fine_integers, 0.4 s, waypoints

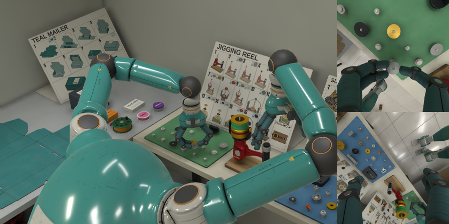R 482 -156 254, 1 0 -100, -90 43 0, 126, tips 0 -75 146, 12 74 147, -12 74 147. L 480 224 41, 0 0 -100, 79 -61 0, 19, tips 0 21 130, 12 -15 131, -12 -16 131. Base. Camera -536 -1011 1153, 51 69 -52, 77 -63 -8
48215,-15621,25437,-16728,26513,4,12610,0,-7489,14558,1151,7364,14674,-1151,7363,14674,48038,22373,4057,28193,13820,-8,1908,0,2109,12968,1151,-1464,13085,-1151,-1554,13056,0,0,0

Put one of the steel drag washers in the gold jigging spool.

48224,-15648,25413,-16727,26512,5,12610,0,-7487,14560,1152,7360,14675,-1151,7360,14675,49856,18836,14258,28198,13838,-21,426,0,1772,12782,1152,-1112,12924,-1151,-1345,12938,16,-2,-1
